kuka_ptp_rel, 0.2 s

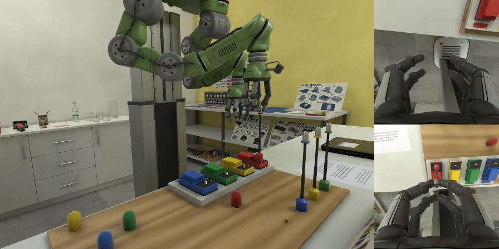R joints -36 -26 83 60 108 161 -118, 384 22 985, -1 0 -100, -14 -99 0, 6, tips 18 -11 146, 18 11 146, -18 5 145, -18 -5 146. L joints -8 -66 52 123 54 -141 150, 221 180 916, 0 0 -100, -4 -100 0, 49, tips 18 33 147, 18 -32 147, -18 -32 147, -18 32 147. Torso joints 755. Base. Camera 727 -676 1057, -68 71 -17, 72 69 -3

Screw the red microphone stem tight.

R: PTP_REL {A1 -0.43, A2 1.92, A3 -0.75, A4 -1.75, A5 2.08, A6 -2.16, A7 26.92}
R: GRIP(0.0)
L: PTP_REL {A1 0.00, A2 0.16, A3 -0.21, A4 -0.03, A5 -0.12, A6 0.17, A7 -0.13}
L: GRIP(49.6)
SET_torso({t1 0.9})
